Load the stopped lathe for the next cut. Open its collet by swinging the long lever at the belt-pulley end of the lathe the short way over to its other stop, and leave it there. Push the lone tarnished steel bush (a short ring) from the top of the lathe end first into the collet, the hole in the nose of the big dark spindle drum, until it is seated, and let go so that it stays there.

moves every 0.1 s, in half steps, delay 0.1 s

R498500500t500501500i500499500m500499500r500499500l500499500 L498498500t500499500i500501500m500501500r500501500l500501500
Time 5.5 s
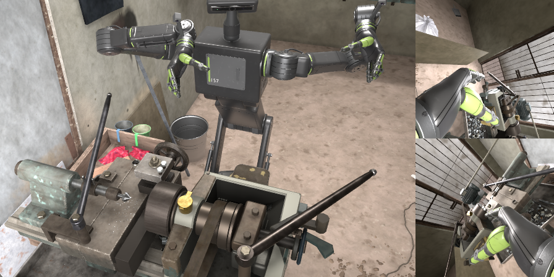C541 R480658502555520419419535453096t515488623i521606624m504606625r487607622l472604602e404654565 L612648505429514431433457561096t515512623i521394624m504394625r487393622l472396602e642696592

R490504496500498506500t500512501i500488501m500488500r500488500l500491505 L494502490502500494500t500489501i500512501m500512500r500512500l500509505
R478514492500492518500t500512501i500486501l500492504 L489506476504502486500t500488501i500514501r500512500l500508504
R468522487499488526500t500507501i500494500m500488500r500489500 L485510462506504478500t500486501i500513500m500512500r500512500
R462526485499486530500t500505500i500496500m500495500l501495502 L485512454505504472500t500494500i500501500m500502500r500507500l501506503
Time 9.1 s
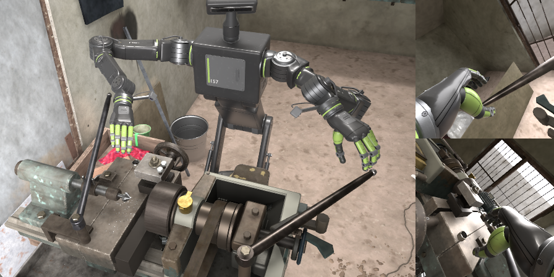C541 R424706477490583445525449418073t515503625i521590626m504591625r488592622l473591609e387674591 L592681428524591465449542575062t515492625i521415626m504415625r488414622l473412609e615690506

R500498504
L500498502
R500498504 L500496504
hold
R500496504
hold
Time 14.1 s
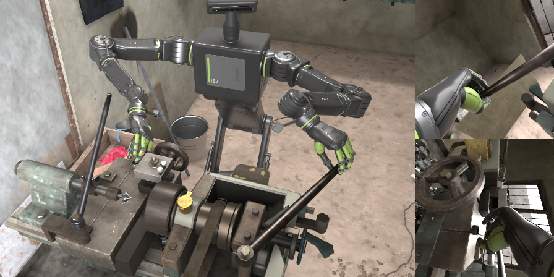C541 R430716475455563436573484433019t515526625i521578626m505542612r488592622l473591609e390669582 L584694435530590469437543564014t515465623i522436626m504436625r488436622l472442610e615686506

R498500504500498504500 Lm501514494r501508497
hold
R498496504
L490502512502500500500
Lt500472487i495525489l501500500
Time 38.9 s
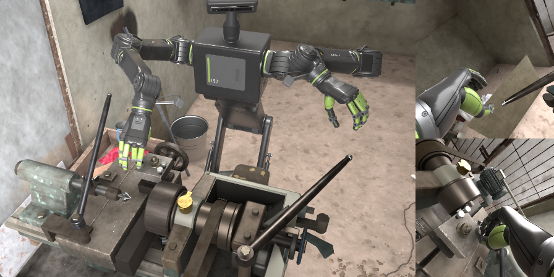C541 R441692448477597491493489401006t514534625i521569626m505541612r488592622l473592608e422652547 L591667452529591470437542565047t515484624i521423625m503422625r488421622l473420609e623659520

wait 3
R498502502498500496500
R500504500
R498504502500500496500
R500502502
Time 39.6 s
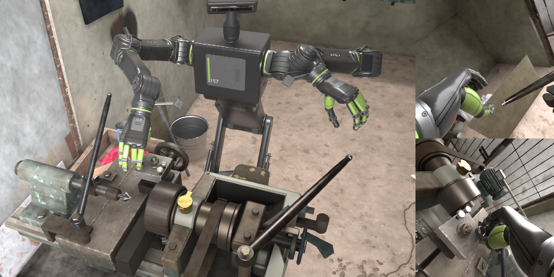C541 R441693448479597490493488401006t514534625i521569626m505541612r488592622l473592608e422653548 L591667452529591470437542565047t515484624i521423625m503422625r488421622l473420609e623659520

hold
R500500504
hold
R498500504
R498502504
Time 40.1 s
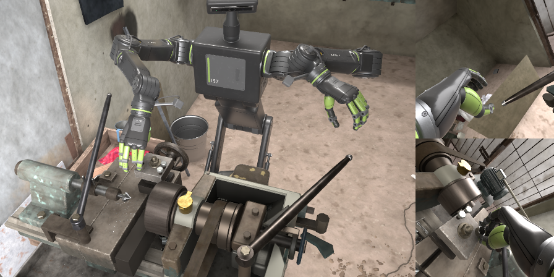C541 R441693448480597490492488401006t514534625i521569626m505541612r488592622l473592608e422653547 L591667452529591470437542565047t515484624i521423625m503422625r488421622l473420609e623659520

hold
R498498504
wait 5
Rt501497500i500504500
Rt502486500i500511500
Rt503482498
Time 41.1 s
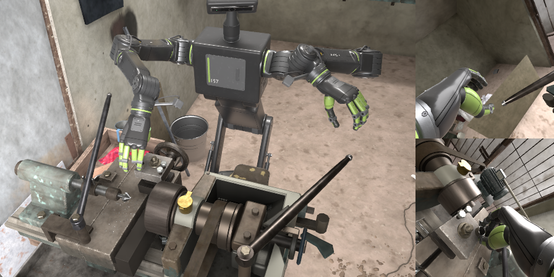C541 R441694448480598490492489401009t515532625i521571626m505541612r488592622l473592608e422653547 L591667452529591470437542565047t515484624i521423625m503422625r488421622l473420609e623659520

R498498502t501487499i500510499
Rt499500500i500501499
Rt498507501i500498500
Rt499507501i500497500
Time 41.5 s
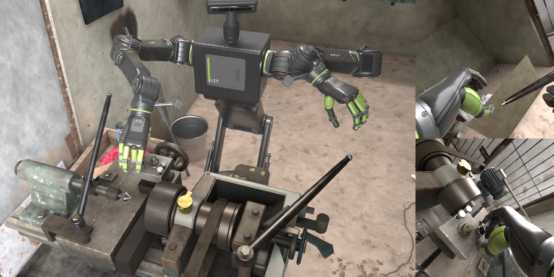C541 R441694448480598490492489401026t516520624i521581625m505541612r488592622l473592608e422653547 L591667452529591470437542565047t515484624i521423625m503422625r488421622l473420609e623659520

Rt500504500i500498500
Rt500502500
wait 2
R502496504502498514500
R504494502507498528500
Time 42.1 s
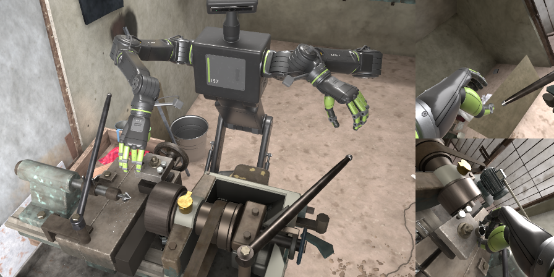C541 R441694448480598490492489401019t515526624i521578625m505541612r488592622l473592608e422653547 L591667452529591470437542565047t515484624i521423625m503422625r488421622l473420609e623659520

R506494502507496534500
R506496504503494536500
R504498506499490536500
R504500506495488536500
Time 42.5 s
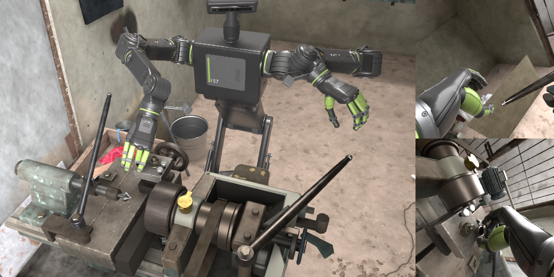C541 R442693448458591493498491400019t515526624i521578625m505541612r488592622l473592608e428650545 L591667452529591470437542565047t515484624i521423625m503422625r488421622l473420609e623659520

R502500506493488534500
R502502506493486534500
R504502506493484532500
R504502506491482532500
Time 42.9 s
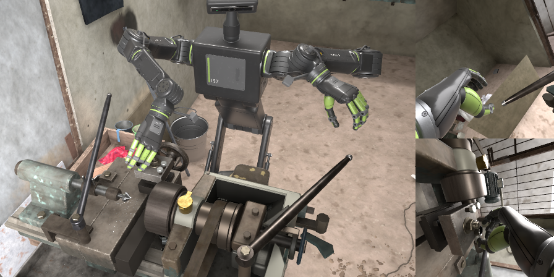C541 R441693448437576485510488401019t515526624i521578625m505541612r488592622l473592608e430647545 L590667452530591470437542565047t515484624i521423625m503422625r488421622l473420609e623659520

R502502508489480530500
R500504508489478530500e480512504
R498502508489478528500e474516505
R496504506489478526500
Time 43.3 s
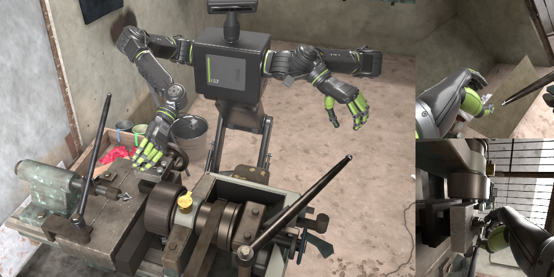C541 R442693448425558469528485405019t515526624i521578625m505541612r488592622l473592608e429647547 L591667452529591470437542565047t515484624i521423625m503422625r488421622l473420609e623659520

R498502506488480522500
R500502506490486516500
R500500506494492510500
hold
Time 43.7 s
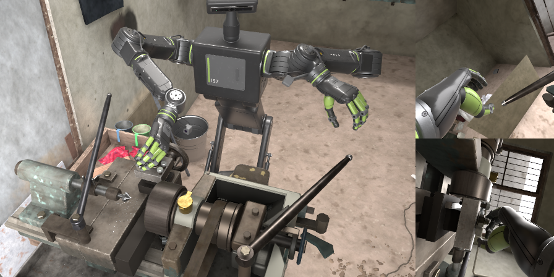C541 R442693448422542454543484411019t515526624i521578625m505541612r488592622l473592608e425648549 L590667452530591470437542565047t515484624i521423625m503422625r488421622l473420609e623659520

hold
hold
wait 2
R496496502
hold
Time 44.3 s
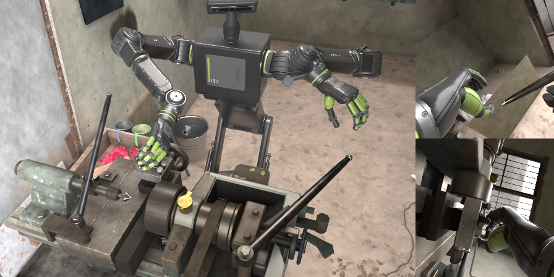C541 R442693448422541453545484412019t515526624i521578625m505541612r488592622l473592608e424648549 L591667452529591470437542565047t515484624i521423625m503422625r488421622l473420609e623659520

hold
hold
R500500504
R502500504
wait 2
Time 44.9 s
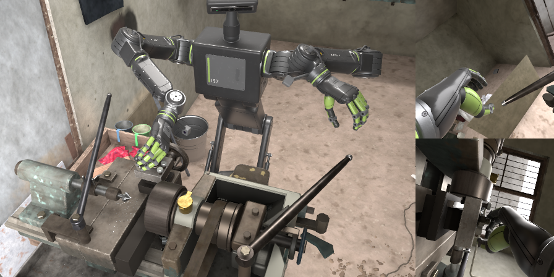C541 R442693448422541453545484412019t515526624i521578625m505541612r488592622l473592608e424648549 L591667452529591470437542565047t515484624i521423625m503422625r488421622l473420609e623659520

hold
Rt500509500i500489500
hold
hold
Rt500504500i500496500
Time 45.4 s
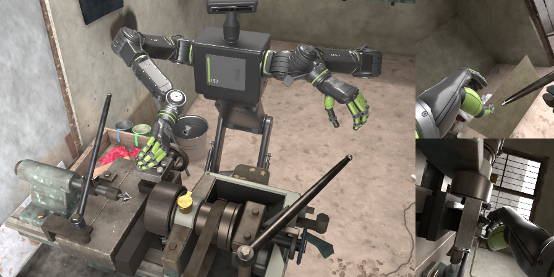C541 R442693448422541453545484412009t515532625i521570626m505541612r488592622l473592608e424648549 L591667452529591470437542565047t515484624i521423625m503422625r488421622l473420609e623659520

Rt500507499i500494499
Rt500510497i500492498
Rt501513496i499490497
Ri499488497
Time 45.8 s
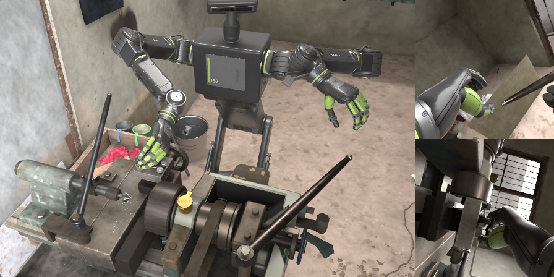C541 R442693448422541453545484412007t514534625i521570626m505541612r488592622l473592608e424648549 L591667452529591470437542565047t515484624i521423625m503422625r488421622l473420609e623659520

Rt502513495i499486496
Rt502512496i499485496
hold
hold
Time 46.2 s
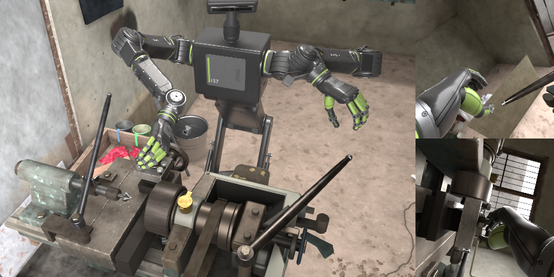C541 R442693448422540453545484412006t514534624i521569625m505541612r488592622l473592608e424648549 L591667452529591470437542565047t515484624i521423625m503422625r488421622l473420609e623659520

R498496504
R498492504
R498488504
R498492504t500499501i501504501
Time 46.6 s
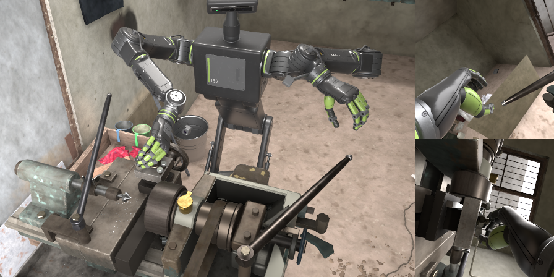C541 R442692448422540453545484412002t515536624i520564625m505542612r488592622l473592608e424648549 L591667452529591470437542565047t515484624i521423625m503422625r488421622l473420609e623659520

R498492502t500498501i502506502
Ri502508502
Ri500503500
Ri499498499
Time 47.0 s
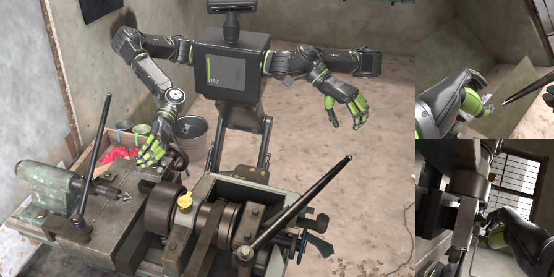C541 R442691448422541453545484412006t515535625i522570626m505542612r488592622l473592608e424647549 L590667452529591470437542565047t515484624i521423625m503422625r488421622l473420609e623659520

Rt500501500i499496499
hold
Rt500497500i500504500
Rt500494500i500507500
hold
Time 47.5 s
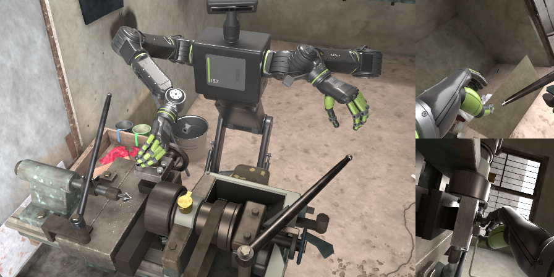C541 R442691448422541453545484412008t515533625i521570625m505541612r488592622l473592608e424647549 L591667452529591470437542565047t515484624i521423625m503422625r488421622l473420609e623659520

hold
hold
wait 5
R498504504
R498508504
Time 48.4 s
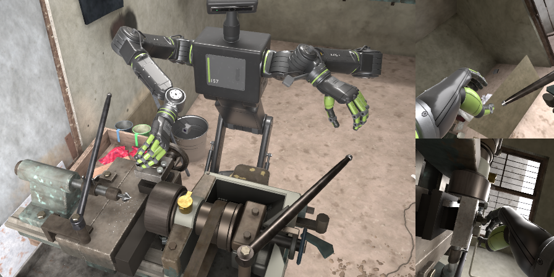C541 R442691448422541453545484412014t515529625i521575625m505541612r488592622l473592608e424647549 L591667452529591470437542565047t515484624i521423625m503422625r488421622l473420609e623659520

R498510504
R500506502
R500504502
hold
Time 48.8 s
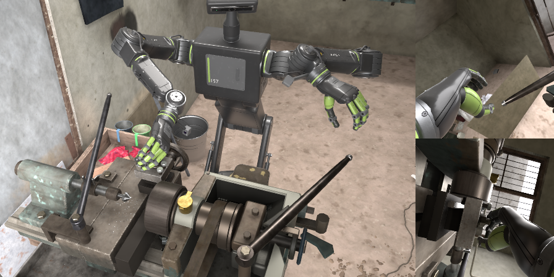C541 R442694448422541453545484412014t515529625i521575625m505541612r488592622l473592608e424648549 L590667452529591470437542565047t515484624i521423625m503422625r488421622l473420609e623659520

hold
R498498504
hold
hold
R498496504
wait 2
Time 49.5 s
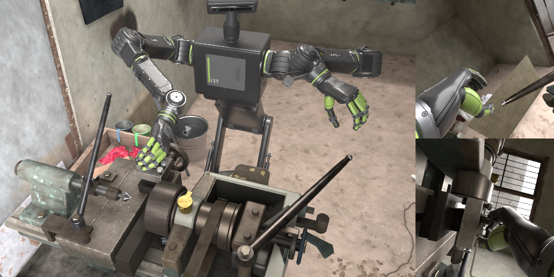C541 R442694448422541453545484412014t515529625i521575625m505541612r488592622l473592608e424648549 L591667452529591470437542565047t515484624i521423625m503422625r488421622l473420609e623659520

hold
Rt500506500i500492500
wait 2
Rt500505499i499495499
Rt500507498i499493499
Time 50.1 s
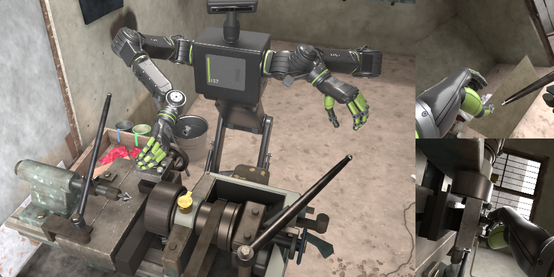C541 R442694448422541453545484412008t515532625i522570626m505541612r488592622l473592608e424648549 L591667452529591470437542565047t515484624i521423625m503422625r488421622l473420609e623659520

Rt500509496i498490498
Rt501509496i499488497
Rt502511496i499487496
Rt503515495i500486496
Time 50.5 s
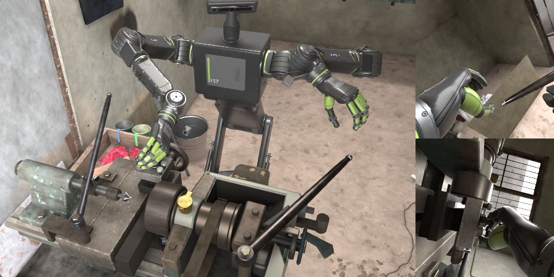C541 R442694448422541453545484412007t514533624i520569626m505541611r488592622l473592608e424648549 L591667452529591470437542565047t515484624i521423625m503422625r488421622l473420609e623659520

hold
hold
R498494504
R498492504
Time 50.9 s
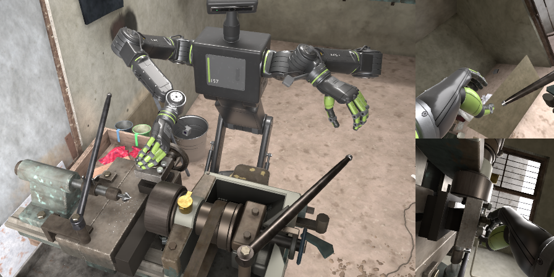C541 R442694448422541453545484412006t514533624i521568625m505541611r488592622l473592608e424648549 L591667452529591470437542565047t515484624i521423625m503422625r488421622l473420609e623659520

R498488504
R498486502
R498488502
hold
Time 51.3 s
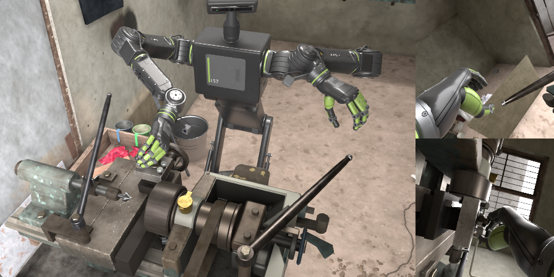C541 R442692448422541453545484412006t514533624i521568625m505541611r488592622l473592608e424647549 L591667452529591470437542565047t515484624i521423625m503422625r488421622l473420609e623659520

R500498504
hold
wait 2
R496494494502504488500
R494492486501508476500
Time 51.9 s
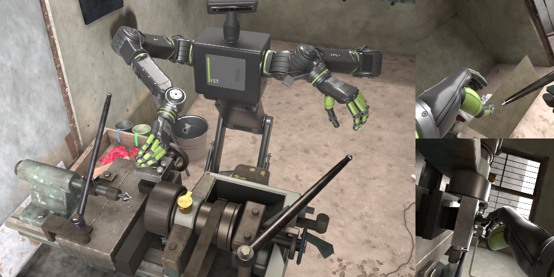C541 R442691448422541453545484412006t514533624i521568625m505541611r488592622l473592608e424647549 L591667452529591470437542565047t515484624i521423625m503422625r488421622l473420609e623659520

R494490480503512468500
R494490478503512466500
R493490476503512464500
R494492478503512464500
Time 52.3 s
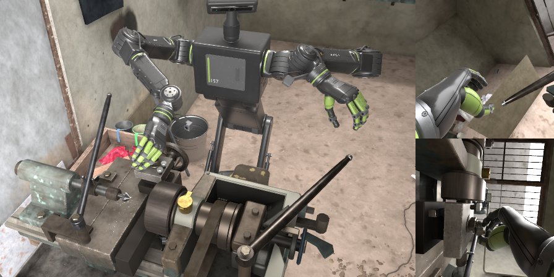C541 R441691444429558460533478408006t514533624i521568625m505541611r488592622l473592608e425649548 L591667452529591470437542565047t515484624i521423625m503422625r488421622l473420609e623659520

R494494478503512464500
R494498480501514464500
R494502480501514464500
R494502480503512464500
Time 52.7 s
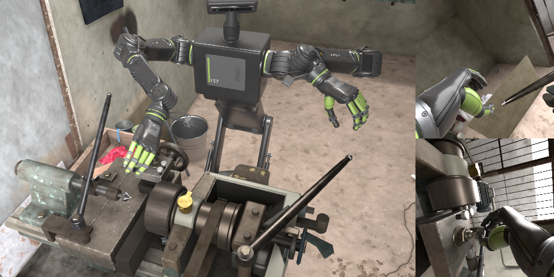C541 R441691439443576468517473405006t514533624i521568625m505541611r488592622l473592608e426652545 L590667452530591470437542565047t515484624i521423625m503422625r488421622l473420609e623659520

R494506480503512466500
R494508480501514466500
R496512482501514464500
R496512484503512464500
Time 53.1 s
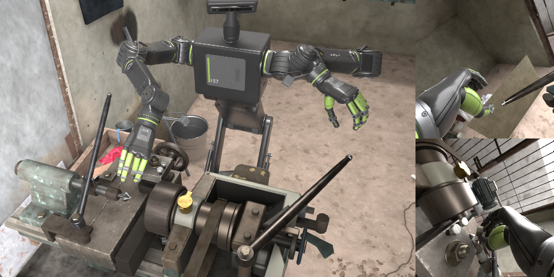C541 R440693434463589474501473404006t514533624i521568625m505541611r488592622l473592608e428657541 L590667452529591470437542565047t515484624i521423625m503422625r488421622l473420609e623659520

R496514484503512466500
R496516486501514466500
R494516488501514464500
R496516488501514464500
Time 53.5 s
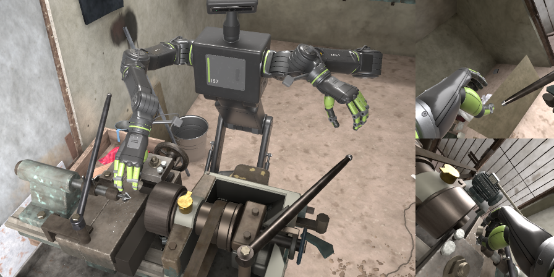C541 R441697430485597479484477404006t514533624i521568625m505541611r488592622l473592608e430663538 L591667452529591470437542565047t515484624i521423625m503422625r488421622l473420609e623659520

R496520488501514464500
R498520490501514466500
R498520492501514466500
R500522494501514464500
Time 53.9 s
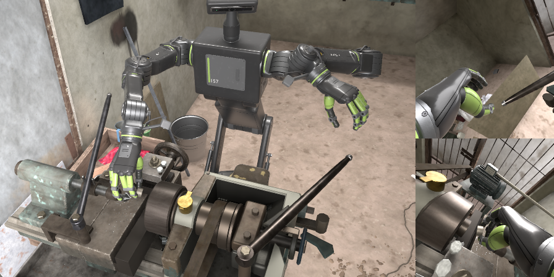C541 R441702427509598481469485406006t514533624i521568625m505541611r488592622l473592608e433668535 L591667452529591470437542565047t515484624i521423625m503422625r488421622l473420609e623659520

R498522496501514464500
R498522500501514466500
R500522502501512470500
R500518504501510474500
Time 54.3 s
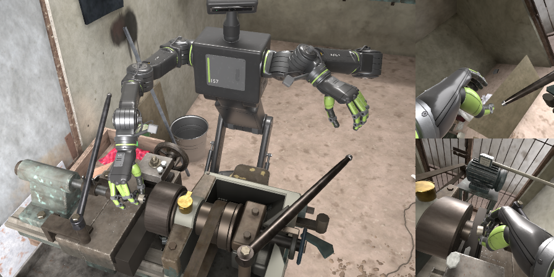C541 R442707425532592480457496410006t514533624i521568625m505541611r488592622l473592608e433674534 L591667452529591470437542565047t515484624i521423625m503422625r488421622l473420609e623659520

R500512504502508480500
R500506504500506486500
R502504506500504490500
R500504506500504494500
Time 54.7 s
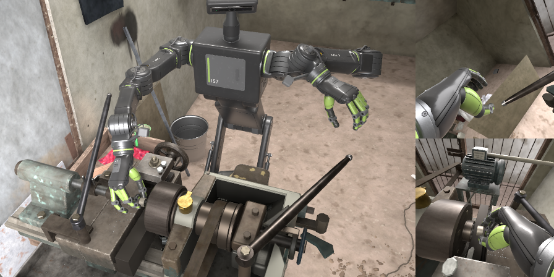C541 R443710425545587478451504413006t514533624i521568625m505541611r488592622l473592608e432677534 L590667452529591470437542565047t515484624i521423625m503422625r488421622l473420609e623659520

hold
hold
hold
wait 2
R502496506
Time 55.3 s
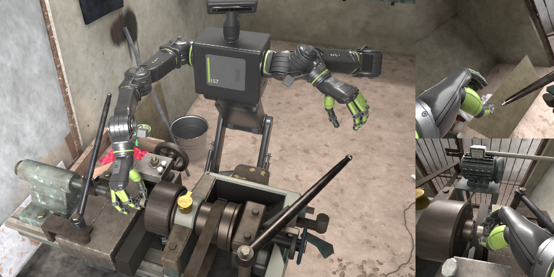C541 R443711425547585478450505414006t514533624i521568625m505541611r488592622l473592608e431677534 L591667452529591470437542565047t515484624i521423625m503422625r488421622l473420609e623659520

hold
R500498506
hold
R498498506
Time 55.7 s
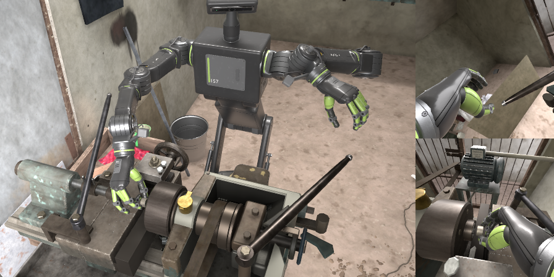C541 R443711425547585478450505414006t514533624i521568625m505541611r488592622l473592608e431677534 L591667452529591470437542565047t515484624i521423625m503422625r488421622l473420609e623659520

hold
R502498504
R506498502
R506500502
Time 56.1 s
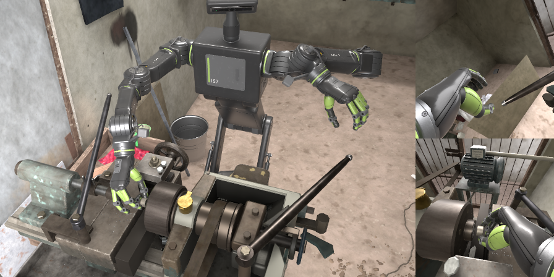C541 R444711425547585478450505414006t514533624i521568625m505541611r488592622l473592608e431677534 L590667452530591470437542565047t515484624i521423625m503422625r488421622l473420609e623659520

R504500502
R504500504
hold
R500498504
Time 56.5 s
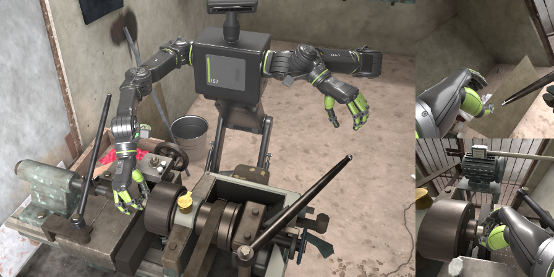C541 R445711425547585478450505414006t514533624i521568625m505541611r488592622l473592608e432677534 L591667452529591470437542565047t515484624i521423625m503422625r488421622l473420609e623659520

R500498504
hold
hold
hold
R500496504500500498500
